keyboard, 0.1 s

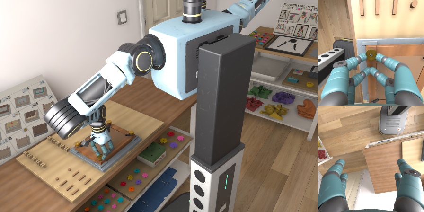R 190 480 1396, 0 100 0, -75 0 -66, 112, tips 19 -66 131, 19 66 131, -19 66 131, -19 -66 131. L -276 829 893, 0 100 0, -78 0 62, 16, tips 18 16 129, 19 -16 131, -19 -7 130, -19 3 130. Base. Camera 904, -2 55 83, 100 4 0

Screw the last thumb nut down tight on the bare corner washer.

L> x13 thumb 0 14 6 index 0 -24 13 middle 0 -22 13 ring 0 23 15
